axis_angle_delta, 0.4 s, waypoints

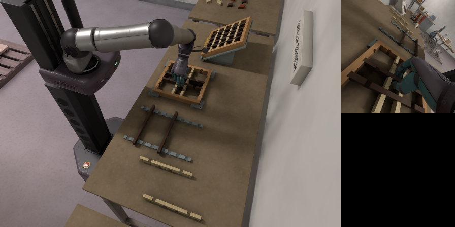R 437 241 829, 4 -5 -100, -1 -100 5, 14, tips 15 30 124, 23 59 125, 7 59 125, -10 40 63, -21 38 55. Base. Camera 680 -572 1697, -21 56 -80, 93 36 0

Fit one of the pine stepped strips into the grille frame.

position: 0.4 -1.6 2.3; rotation: 0.87 0.49 0.04 0.2; gripper: 3.4; thumb: 0.0 -0.7 0.0; index: 0.0 1.6 -0.1; middle: 0.0 1.0 0.0; ring: 0.0 0.0 0.2; little: 0.0 0.0 0.2
